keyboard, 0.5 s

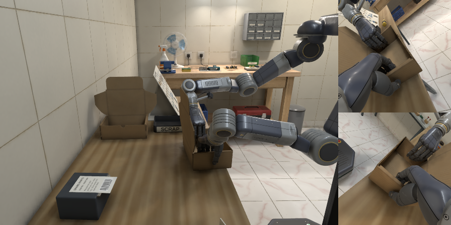R 127 457 983, 1 100 0, 24 0 -97, 3, tips 15 38 123, 22 57 124, 5 55 125, -13 53 121, -27 56 109. L 157 452 777, -1 100 8, 11 8 -99, 17, tips 17 -35 122, 21 -67 125, 5 -67 125, -12 -66 121, -28 -64 109. Base. Camera 1289, 0 32 95, 100 1 0

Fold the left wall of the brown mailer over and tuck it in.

R> x3 thumb 1 0 0 index 0 -1 -1 L> r2 s2 i3 j1 x17 thumb -1 -6 -2 index 0 5 -2 middle 0 5 -2 ring 0 3 -1 little 1 2 0
